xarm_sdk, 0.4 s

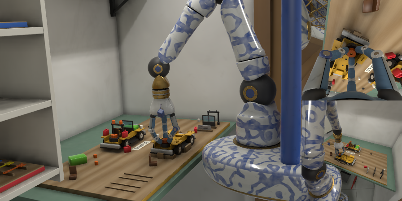R 371 53 75, -2 -3 -100, 99 -12 -1, 22, tips 0 -17 146, 17 9 147, -18 10 147. Base. Camera -203 1212 471, 46 -86 -20, -89 -46 -6
arm.set_servo_cartesian([370.8, 53.3, 75.0, -179.2, 1.9, 83.1])
arm.set_gripper_position(134)
arm.move_thumb(0.0, -17.3, 146.2)
arm.move_index(17.2, 9.4, 146.9)
arm.move_middle(-18.2, 9.7, 147.1)
base.move(0.0, 0.0, 0.0)

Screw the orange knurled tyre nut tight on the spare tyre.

arm.set_servo_cartesian([370.6, 52.1, 73.9, -181.0, 2.2, 31.8])
arm.set_gripper_position(44)
arm.move_thumb(0.0, -1.9, 138.4)
arm.move_index(-5.4, -3.3, 134.3)
arm.move_middle(3.2, -2.3, 134.8)
base.move(0.1, 0.1, 0.0)
